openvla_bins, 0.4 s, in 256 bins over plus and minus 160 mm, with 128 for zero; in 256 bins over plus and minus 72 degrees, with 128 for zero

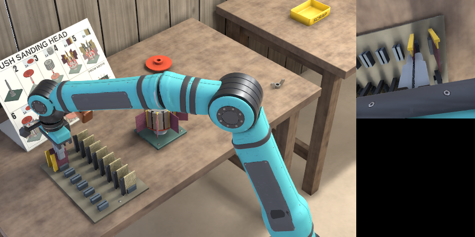R -365 111 1656, 3 76 65, -66 -47 58, 1. Camera 2025, -3 -76 -65

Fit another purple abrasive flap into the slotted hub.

160 61 108 129 103 99 0
